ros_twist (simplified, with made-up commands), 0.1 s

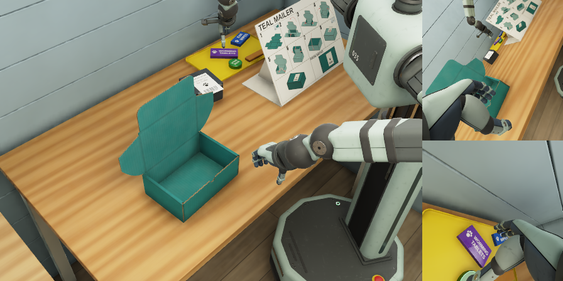R 355 -604 101, -1 2 -100, -18 -98 -2, 81, tips 12 -15 100, 18 94 102, 3 95 103, -11 95 99. L 415 172 198, 1 -4 -100, -26 96 -4, 55, tips 12 -6 104, 18 -73 105, 3 -73 105, -10 -73 102. Base. Camera 712 843 1010, -15 -70 -70, -98 21 0

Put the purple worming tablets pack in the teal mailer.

right_twist: {linear: {x: -0.024, y: -0.053, z: -0.062}, angular: {x: -0.01, y: -0.03, z: -0.06}}
right_gripper: {position: 0.081}
right_thumb: {thumb_x: 0.000, thumb_y: 0.000, thumb_z: 0.000}
right_index: {index_x: 0.000, index_y: 0.000, index_z: 0.000}
right_middle: {middle_x: 0.000, middle_y: 0.000, middle_z: 0.000}
right_ring: {ring_x: 0.000, ring_y: 0.000, ring_z: 0.000}
left_twist: {linear: {x: 0.000, y: -0.003, z: 0.000}, angular: {x: 0.00, y: 0.00, z: 0.00}}
left_gripper: {position: 0.055}
left_thumb: {thumb_x: 0.000, thumb_y: 0.000, thumb_z: 0.000}
left_index: {index_x: 0.000, index_y: 0.000, index_z: 0.000}
left_middle: {middle_x: 0.000, middle_y: 0.000, middle_z: 0.000}
left_ring: {ring_x: 0.000, ring_y: 0.000, ring_z: 0.000}
cmd_vel: {linear: {x: 0.000, y: 0.000}, angular: {z: 0.00}}
